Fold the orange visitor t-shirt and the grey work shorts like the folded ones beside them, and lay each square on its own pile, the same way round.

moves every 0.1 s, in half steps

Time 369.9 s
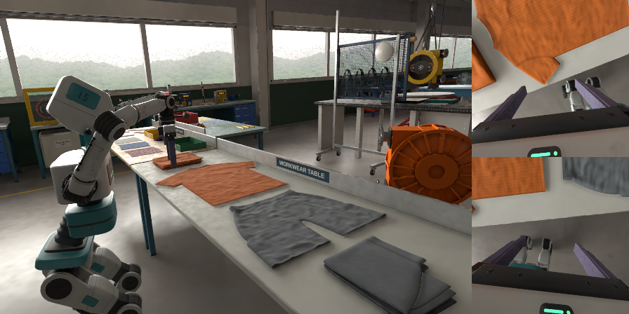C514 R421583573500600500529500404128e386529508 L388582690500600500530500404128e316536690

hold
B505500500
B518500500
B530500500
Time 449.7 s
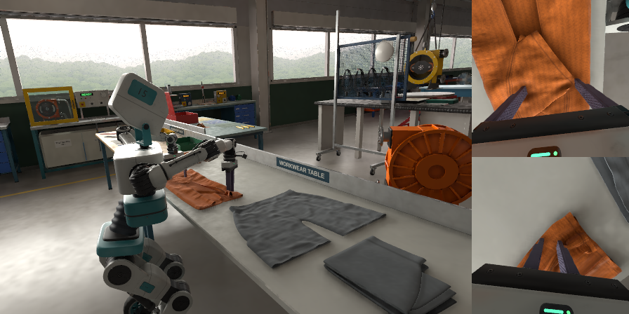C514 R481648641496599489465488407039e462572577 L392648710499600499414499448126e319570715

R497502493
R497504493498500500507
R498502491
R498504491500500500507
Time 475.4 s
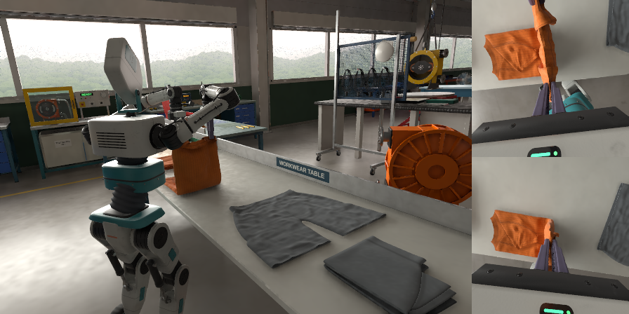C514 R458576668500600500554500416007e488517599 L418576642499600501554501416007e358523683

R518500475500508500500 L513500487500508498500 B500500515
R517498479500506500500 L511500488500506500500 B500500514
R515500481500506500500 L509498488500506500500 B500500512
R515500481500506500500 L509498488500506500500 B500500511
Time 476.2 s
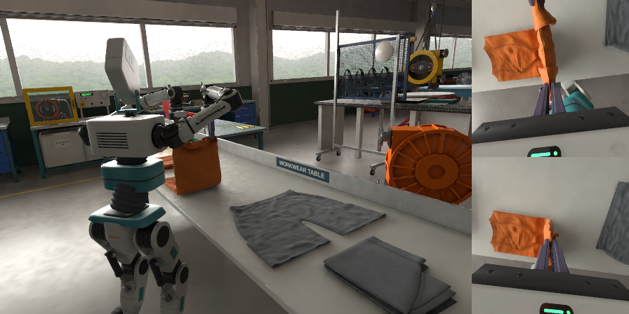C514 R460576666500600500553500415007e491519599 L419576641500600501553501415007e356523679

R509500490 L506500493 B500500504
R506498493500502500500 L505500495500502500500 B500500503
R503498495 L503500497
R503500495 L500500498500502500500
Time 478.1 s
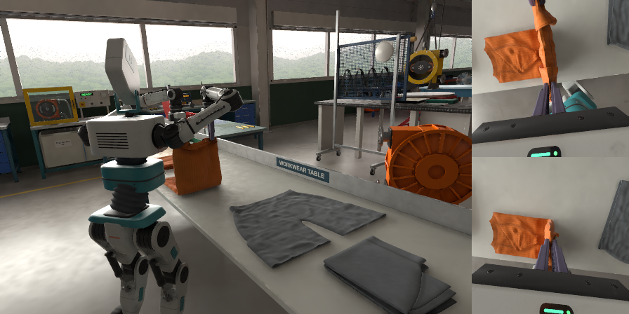C514 R459578668500600500551500414007e491520600 L418578644500600501552501414007e354522679

R485518527 L485518527e479512522
R484522533 L483522531498502500500e476516525
R481526537 L481526537
R479530538 L479530538
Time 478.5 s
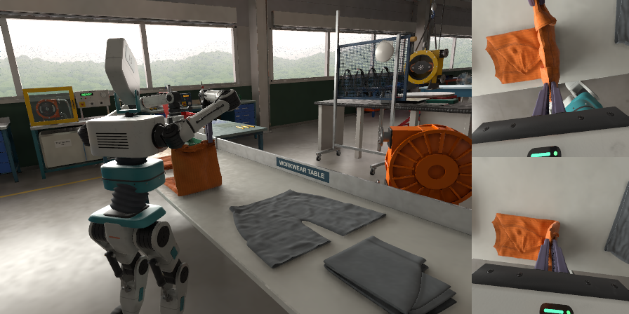C514 R455583675500600500551500414007e489520607 L414583651500600500551500414007e348525684

R479532538 L477534538498500500500
R479536538 L476536540496500499500
R477538538500502498500 L478538540495500497500
R477540538 L479540538495500497500
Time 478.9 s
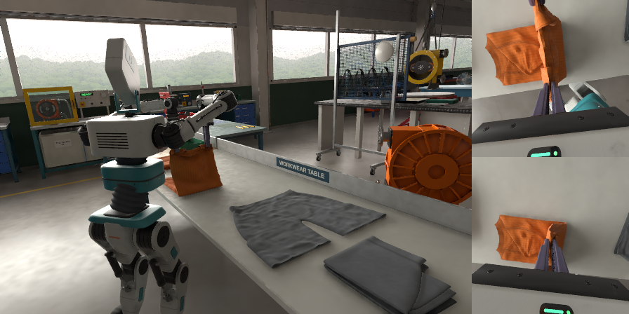C514 R450591684501600500551499414007e485521616 L409592660502600497551496414006e340531691

R479542538502500499500 L477540536495500497500
R479542536503500497500 L479542536495500497500
R479542536 L479542536495500497500
R479542536e477512538 L479544536494500499500
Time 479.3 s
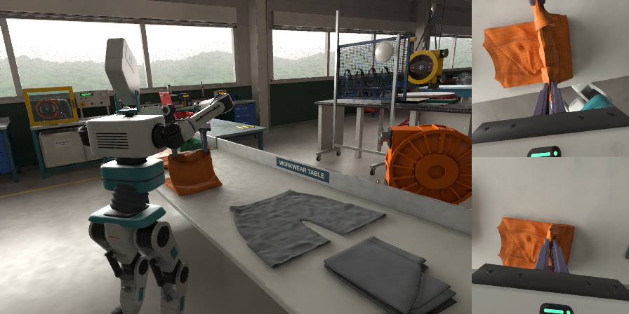C514 R445601692503600500551499414007e480524625 L404601668504600493551492414006e331539696

R479542536502500499500e475512537 L480542534494500499500
R479542536e475516537 L479542536497500497500
R479542536500500498500 L477542536495500497500
R479542536501500496500 L479542536493500494500
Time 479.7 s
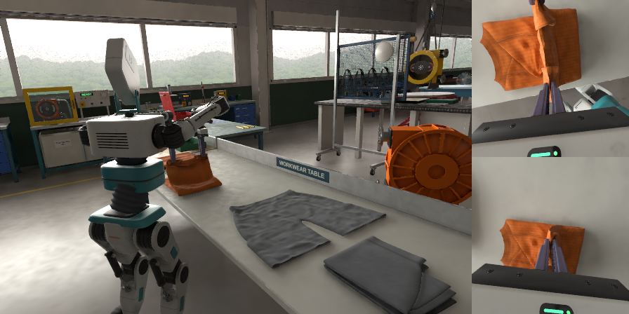C514 R441610700504600500551498414007e474528634 L400610676507599488550486415006e323546699

R479542536 L479542538493500494500
R479542536502500499500 L479542536493500496500
R479542536503500497500 L479542536495500497500
R479542536 L479542536495500497500
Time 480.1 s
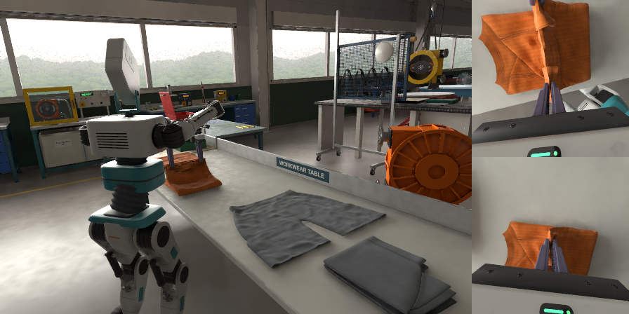C514 R436620708507600501551498414007e468534642 L395620684510598483550480415006e314553700

R479540536502500499500 L477540536493500496500
R479542536502500499500 L479540536493500496500
R479542536501500496500 L479542536493500494500
R479540538501498496500 L479542538493500494500
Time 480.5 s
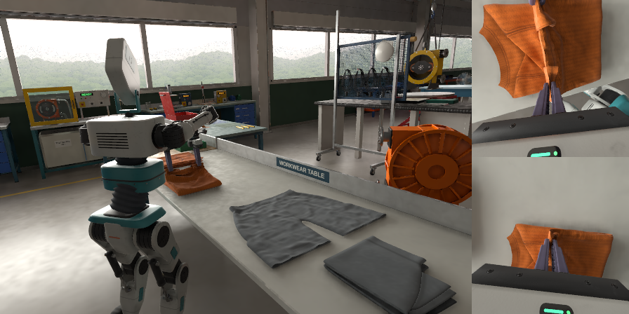C514 R431629716509600502551497414007e459541649 L390629692513596477549474417006e307560700

R479538536503498497500 L479540538493498496500
R480538534503500497500 L480536534493500496500
R483534531 L483534531493500496500
R483530529502500499500 L483530527495500497500
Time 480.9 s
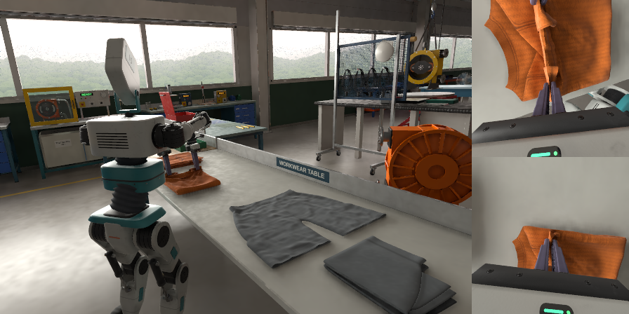C514 R427637723510599502551497414007e449548654 L386637699516594472548467419006e303566699

R486526525502500499500 L486526523497500497500
R489522520 L489522520497500497500
R490518516500500498500 L492516517497500497500
R493514513 L493514513497500497500
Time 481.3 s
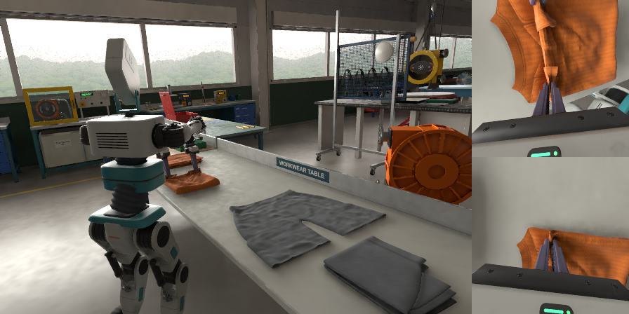C514 R424641727512599503551496414007e441554657 L384641703518593469547464420006e301569698

R494510509502500499500 L494510509
R496504507502500499500 L497506505
R497502503
hold
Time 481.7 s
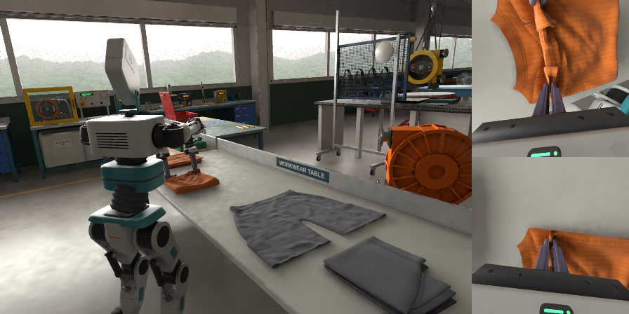C514 R424642728512599503551497414007e439556657 L383642704519593468547463420006e301570698

hold
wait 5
L500500500498500500500
hold
hold
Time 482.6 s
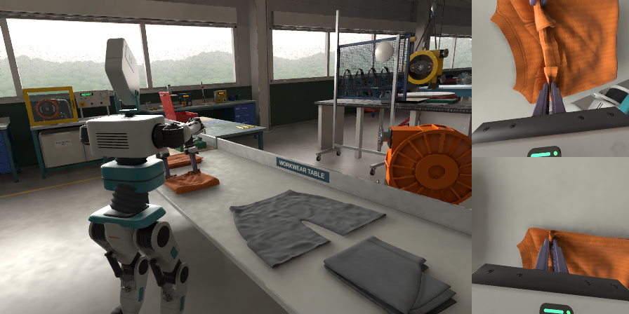C514 R424642728512599504551497414007e439556657 L383642704519593468547462420006e301570698

hold
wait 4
L500500500503500503500
R500500500500500500511 L500500502507500504512
R501500502501500502500 L500498502511500507500
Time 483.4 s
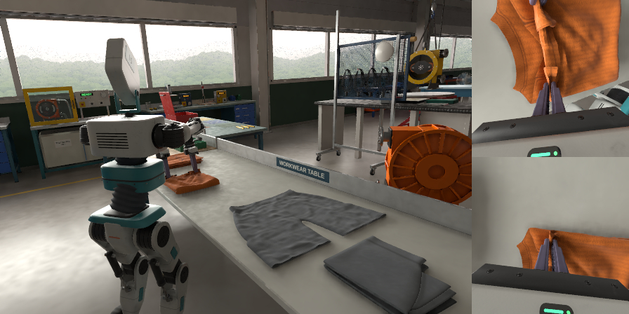C514 R424642728512599503551497414007e439556657 L383642704518594470548465419006e301569698

R501498502503500503526 L498496501514500509527
L500498502518500510500
R500498500502500500536 L500500502520500511523
R500500502502500500500 L500498502518500510500
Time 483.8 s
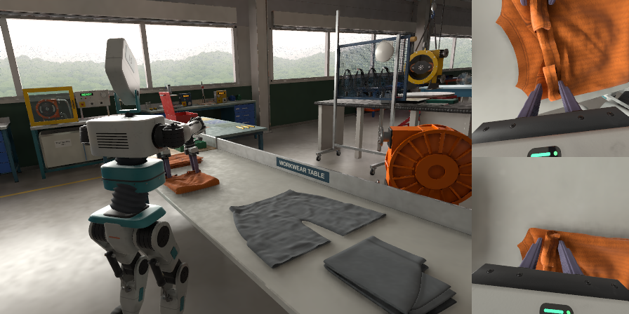C514 R424642728511599505551499414050e441555657 L383642704510598482550480416050e303566699

R500500502502500500516 L500500500518500510516
L500500500518500510500
R500500502500500500506 L500500500516500510506e522484503
L500502500513500507500
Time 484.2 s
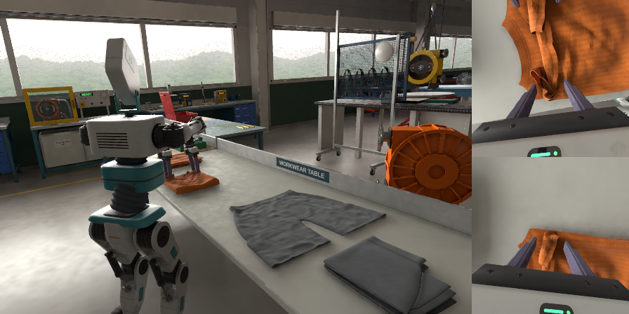C514 R424642729511599506551500414072e441555657 L383642704503600495551495414072e307563700

L500500500509500504500
L498500500503500503500
L500500500
hold
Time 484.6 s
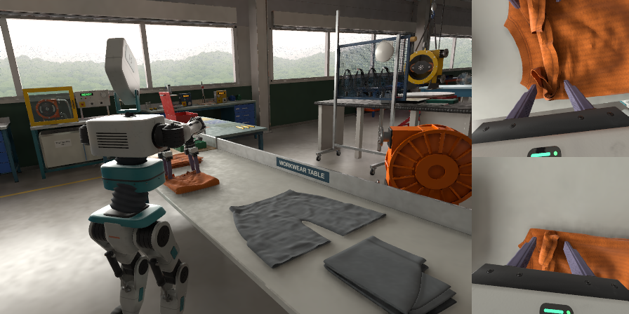C514 R424642729511599506551500414072e441555657 L383642704500600500551500414072e308562700

hold
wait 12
R498494500500500502500 L500496500
R499490498499498506496 L502490500500500500496
R499482496496498509500 L504482501
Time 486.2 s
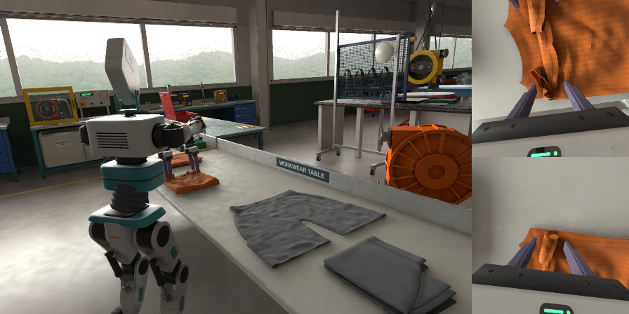C514 R424641728509599506551500414072e442554656 L383641704500600499551499414072e308562700

R499476494493500511486 L506478499502500500486
R502476492495500513500 L508478494503502503500
R505480487497500514481 L509480488503502503481
R513486478502500509500 L515486479505500503500
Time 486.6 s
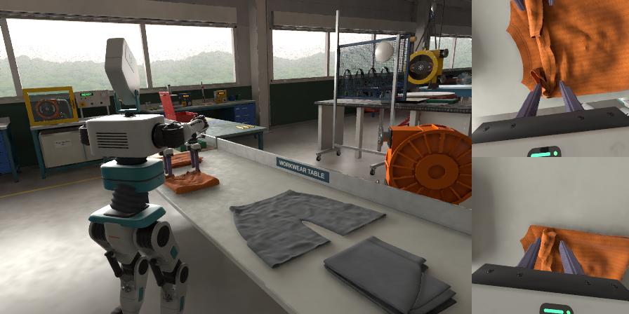C514 R424636727500600502551502414039e446552655 L385636703499600501550502414039e310560700

R517492471506500508484 L517492471509500506484
R520500468511500507500 L518500467513500507500
R518508467513500507491e570478463 L517506469513500507491e539490499
R512514476511500507500e553488467 L514514477511500507500
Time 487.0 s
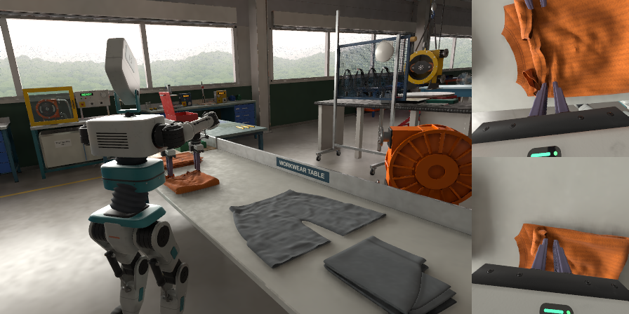C514 R428636720495599510551511415014e462547648 L388636697495599510550511414014e318558700

R508520485509500506500e533502481 L509520486509500506500
R503526495505500505500 L503528495
R500532498 L500532498
R500532500 L500530500
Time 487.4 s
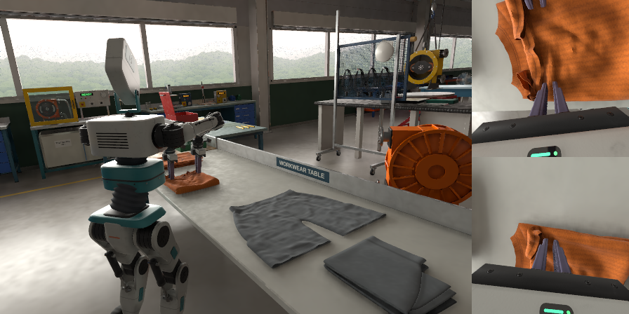C514 R429641718491599514550517415014e467549645 L390642695492599514550516415014e323560699

R500528500 L500526500
R500520500 L500520500
R498514500 L500514500
R500506500
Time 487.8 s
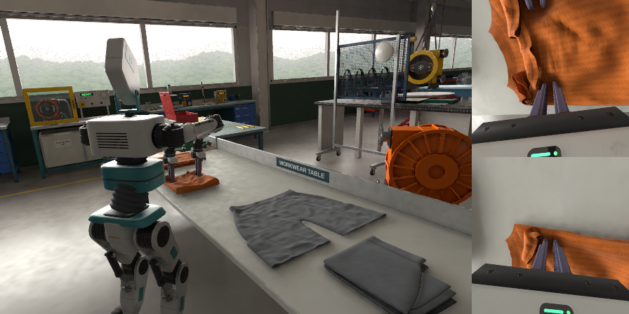C514 R429646718491599514551516415014e466552646 L390646695492599513550516415014e323563699

L500502500
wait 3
R500502500 L500502502
R498504500 L500504502502498500500
R498506500499500498500 L498506501
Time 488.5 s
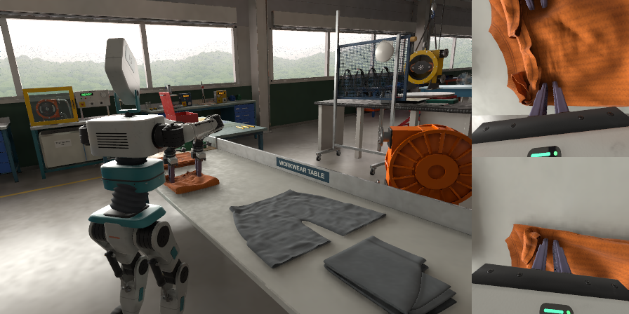C514 R429646718491599514550516415014e466552646 L390647695492599514550516415014e323563699

hold
hold
hold
L500506502
R500504502
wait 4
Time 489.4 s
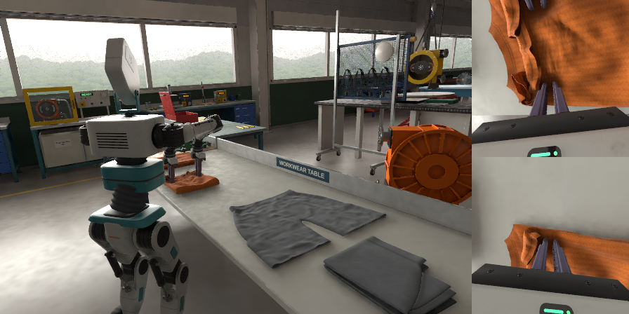C514 R429647718492599513551515415014e465552647 L390647695492599514551516415014e323563699

R498504501501500502504 L498504501500500500504
R497504503 L497500503
R497504503500500500509 L497502505500500502509
R497504505 L496504507501500502500
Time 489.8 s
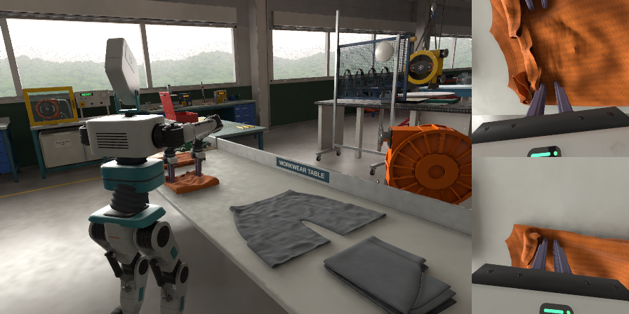C514 R428646719492599514551516415022e465552647 L389646695492599514550516415023e323563699

R497502505502500500513 L497504505502500500505
R497504505 L496504507
R497506505500500500506 L496504507500500500506
R497504505 L494504507
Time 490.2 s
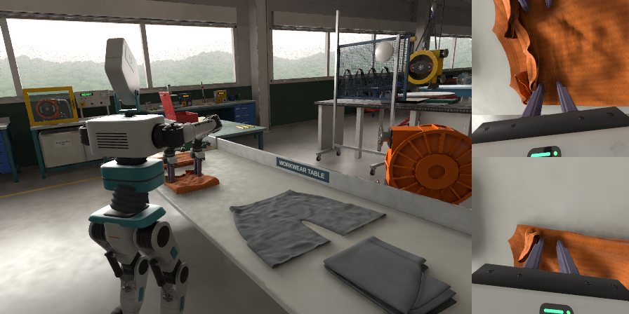C514 R428646720492599514551516415034e464552647 L389646696492599514550516415034e322563699

R497506505500500502507 L494506507500500502507
R496504507 L494506509501500502500
R497506505500500500507 L496506507500500500507
R496506507499500498500 L494506509
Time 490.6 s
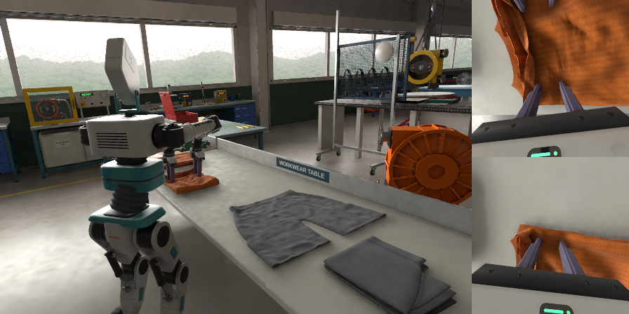C514 R427646721492599514550516415047e463553648 L388646698492599514550516415048e321562699

R496506507497500497508 L494508509498500500507
R494506509496500499500 L493508511496500499500
R496506507496500499507 L494508509496500499508
R496506509 L493506511
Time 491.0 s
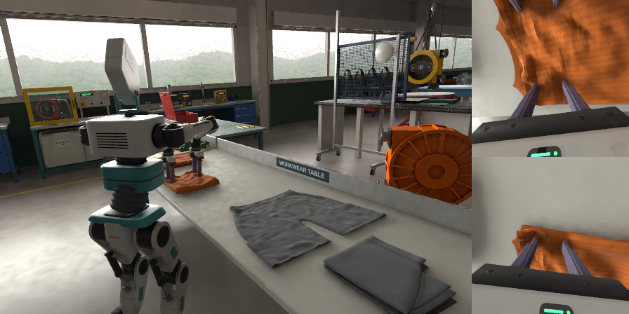C514 R426646723494599511551513415062e459554650 L387646699494599511550513415062e318563700

R496506507498500500508 L494508509498500500508
R494504509498500500500 L493508511
R494506507497500497508 L494508509498500500507
R494504509 L493508511
